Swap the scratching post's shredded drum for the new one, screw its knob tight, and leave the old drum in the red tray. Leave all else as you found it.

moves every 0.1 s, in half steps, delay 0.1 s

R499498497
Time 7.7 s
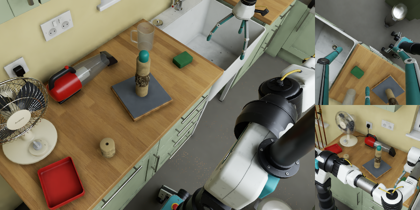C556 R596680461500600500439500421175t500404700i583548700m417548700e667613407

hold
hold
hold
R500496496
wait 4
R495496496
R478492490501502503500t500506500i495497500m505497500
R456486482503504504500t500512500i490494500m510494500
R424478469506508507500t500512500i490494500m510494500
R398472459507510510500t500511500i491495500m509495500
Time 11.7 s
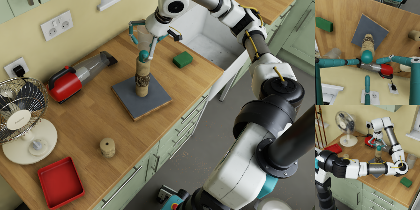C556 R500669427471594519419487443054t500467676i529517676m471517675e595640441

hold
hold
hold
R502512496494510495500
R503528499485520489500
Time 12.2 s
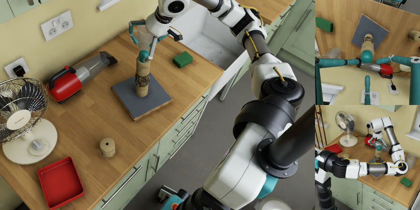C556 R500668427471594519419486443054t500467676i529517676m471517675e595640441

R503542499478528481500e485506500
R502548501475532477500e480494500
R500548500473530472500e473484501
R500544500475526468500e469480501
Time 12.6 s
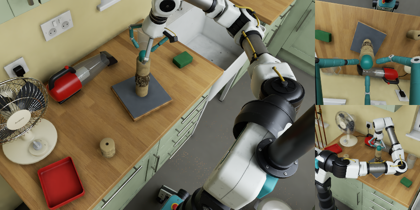C556 R501675427482598512411489456054t500467676i529517676m471517675e592640441

R498538499479520470500e467482500
R498528499482514476500e476486500
R499518497489510486500
hold
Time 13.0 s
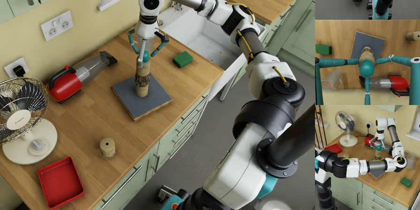C556 R502681427498600501406498467054t500467676i529517676m471517675e586638441

R502502496499502497500
hold
hold
hold
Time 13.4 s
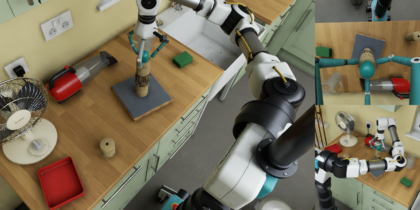C556 R502682427500600500405500469054t500467676i529517676m471517675e585637440

Rt500505491i495497491m505497492
Rt500511491i490494491m510494492
Rt500511494i491494494m510495494
Rt500506499m497502500
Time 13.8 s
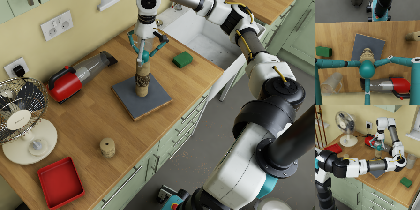C556 R502682427500600500405500469039t500475668i522513668m476514669e585637440

Rt500501500i499500500m502499498
Rt500505497i494497497m509494495
Rt500510494i489494493m516490492
R500496496i489493493
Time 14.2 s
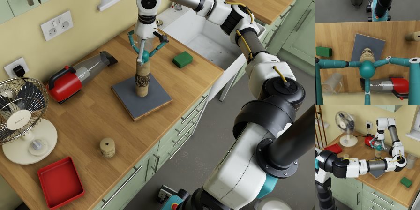C556 R502682427500600500405500469036t500476668i520511668m476513668e585637441

Rt500510495i489494494m514492493
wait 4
R500492496
hold
hold
R500492496500486500500t500510495i488494494m515492493e508490502
R500492496500470500500t500512494i487493493m516491492e512474503
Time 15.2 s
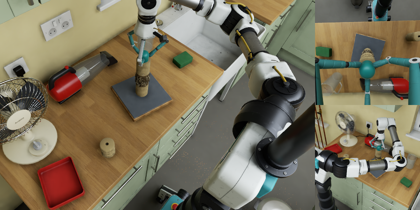C556 R502682427500600500405500468035t500477667i519511667m477513668e585637440

R500492496500450500500t500513493i485492492m518490491e518462504
R502492496500434500500t500514492m519489490e518460504
R502492496500414500500
R502492496500396500500
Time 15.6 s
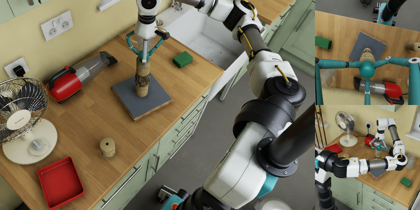C556 R502682427500600500416500445035t500477667i519511667m477513668e586633441

R501492498500374500500
R501492498502358501500
R499492497502346501500
R499492497502340501500
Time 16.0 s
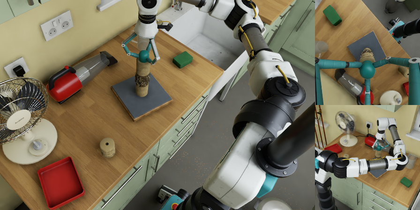C556 R502682427500600499467499406035t500477667i519511667m477513668e587631441

R498492499501338498500
R496492498501336498500
R497492496502336501500
R497492496502336501500
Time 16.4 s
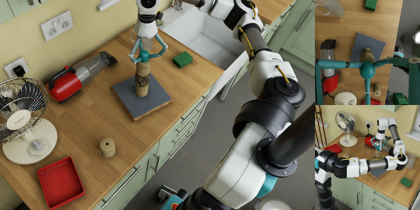C556 R502682428500600500550499413035t500477666i519511667m477513668e587631441

R497492496502336501500i484492491e506494501
R495492496502336501500e500490500
R496492494500336500500
R496492494500336500500
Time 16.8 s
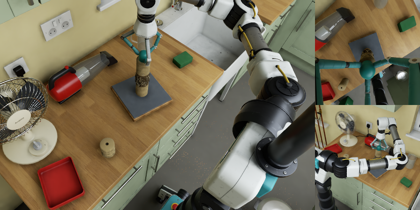C556 R501682428500600500598500482035t500478666i519511667m477513668e586631441

R497492492500336500500
R497492492500336500500
R499492493500336500500
R499492493500336500500
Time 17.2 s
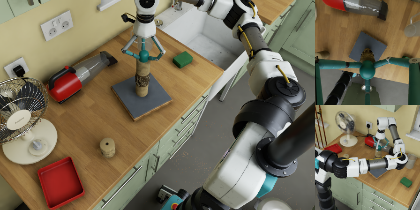C556 R501682428500600500577500563035t500478666i519512667m477513668e586630441

R500492491500336500500
R500492491500336500500
R502492492500336500500
R502492492500336500500e513496501
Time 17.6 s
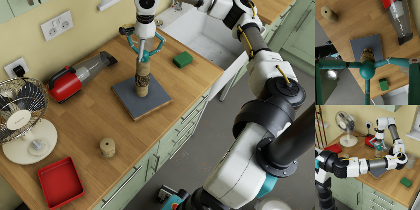C556 R501682427500600500502500600035t500478666i519512667m477513668e585631441

R503492493500336500500e513494501
R503492493500338500500e513492501
R503492493500338500500
R503492495500344500500
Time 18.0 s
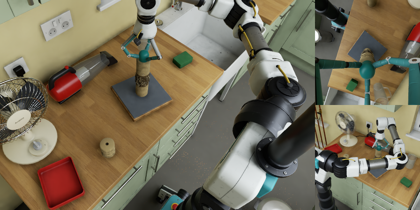C556 R501682427500600500425499566035t500478666i519511667m477513668e586630441

R503492495500384500500
R500492496500430500500m518490491
R500492496
hold
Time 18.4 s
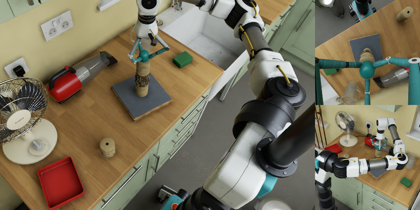C556 R502682427499600500401499513035t500477666i519511667m477513668e587630441

hold
hold
R500496496
hold
hold
R500496496
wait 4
R500496496500502500500t500512494
R500494496501508498500t500506497i492496496m509495496
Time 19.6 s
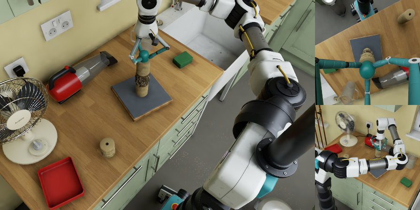C556 R502682427499600500401499510034t500478666i519511667m477513668e587630441

R500492496501524498500t500499500i500500501m500500501
R500492496501566498500i501501500m499500500
R500494496500610500500t500499500i501501500m499500500
R501496498500644500500t500499499i501501499m499500499
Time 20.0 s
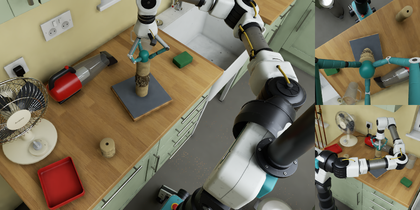C556 R502682426500600500402500521038t500475667i520512668m476514669e587630441

R501498498500660500500t500497499i502502499m498501499
R501498498500666500500t500495501i506504500m497502503
R501500498500668500500i507504500
R501500498500668500500i504502501m500500499e506500501
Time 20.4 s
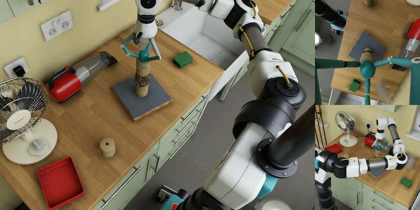C556 R502682427500600500446500584045t500472666i523514667m473516669e586630441

R501500498500668500500t500499500i501500500
R501498498500668500500i499499500m502499497
R501498498500668500500i499499500
R501498498500670500500
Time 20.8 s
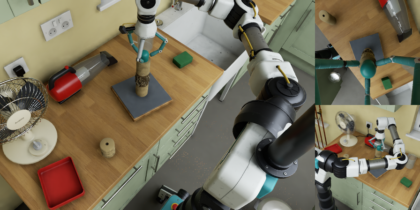C556 R502682427500600500532500595049t500470667i527516667m473516668e586630441

R499498497500670500500
R499498497500670500500
R499498497502668501500e506498501
R499498497502668501500
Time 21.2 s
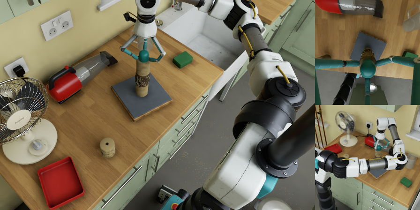C556 R502682427500600500594500534048t500470667i526515667m474516668e586631441

R502498496500668500500
R502498496500668500500
R502498496500668500500
R499496497500670500500
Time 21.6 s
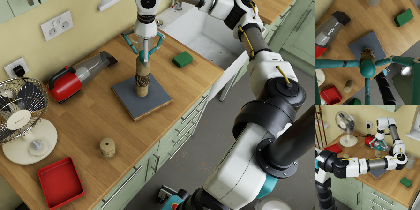C556 R502682427500600500586500449048t500470667i526515667m474516668e586631441

R500496496500670500500
R500496496500670500500
R500498496500668500500e506498501
R500498496500668500500
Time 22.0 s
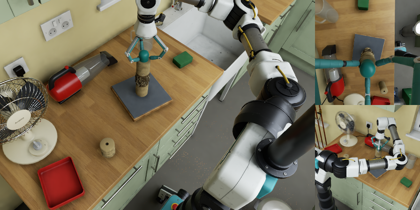C556 R502682427500600500513500401048t500470667i526515667m474516668e586632441

R499498497500668500500
R502496496500668500500
R501498498500660500500
R502498496500620500500
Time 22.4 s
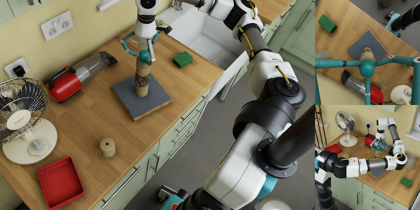C556 R501682427500600500431500427048t500470667i526515667m474516668e586631441

hold
hold
R500498496500510500500
hold
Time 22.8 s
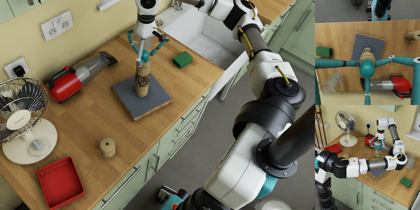C556 R502682427500600500404500471048t500470667i526515667m474516668e586632441

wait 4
R501498498
R501500498
hold
hold
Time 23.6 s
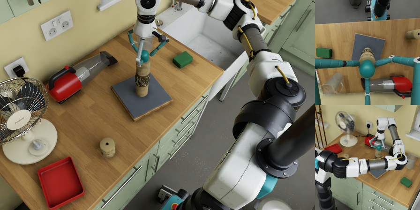C556 R502682427500600500404500472048t500470667i526515667m474516668e586632441

hold
hold
R500496496500492500500t500505500i495497500m505497499
R500496496500476500500t500511500i490494500m510494499
R500496496500434500500t500512500i490494500m510494500
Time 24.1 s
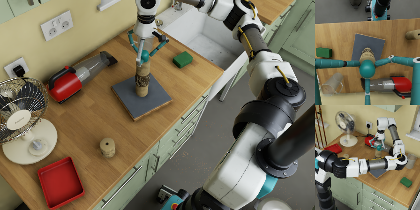C556 R502682427500600500405500470042t500473667i524514667m476514667e586632441

R499496497500392500500t500501499i498499499m502498499
R499498497500358500500t500505495i494496495m507496495
R499498497500340500500t500509493i489493492m512493492
R502496496500334500500t500510494m512494493e506494501
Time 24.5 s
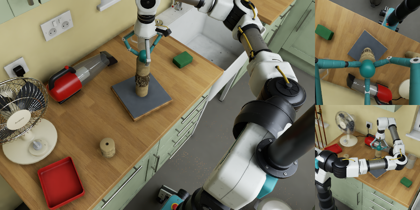C556 R502682427500600500434500425036t500475667i521512667m479512667e586632441

R502494496500332500500m511494494
R500494496500332500500i490493494
R500494496500332500500
R500494496502330501500
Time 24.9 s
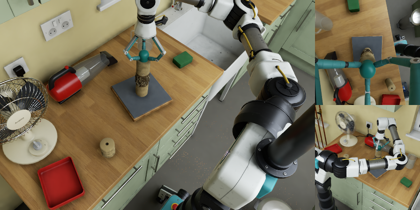C556 R502683427500600499516499401035t500476666i520513667m480512667e586631441

R500492496502330501500
R500492496502330501500
R500492496500332500500
R500492496500332500500e506494501
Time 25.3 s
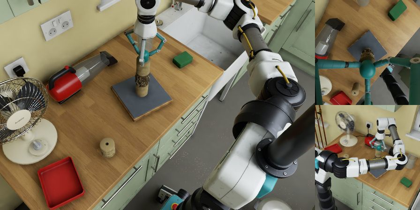C556 R502682427500600500587500451035t500476666i520513667m480512667e586631441

R500492496500332500500e506492501
R500492496500330500500
R500492496500330500500
R500492496500330500500
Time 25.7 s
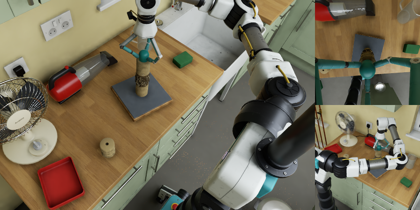C556 R502682427500600500593500537035t500476666i520513667m480512667e586630441

R500492496500332500500
R500492496500332500500
R500492496500332500500
R500492496500330500500
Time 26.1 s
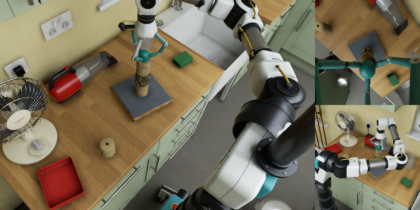C556 R502682427500600500529500596035t500476666i520512667m479512667e586631441

R500492496500330500500
R500492496500330500500t500508496i490492494e506494501
R500490496500332500500e506492501
R500490496500332500500
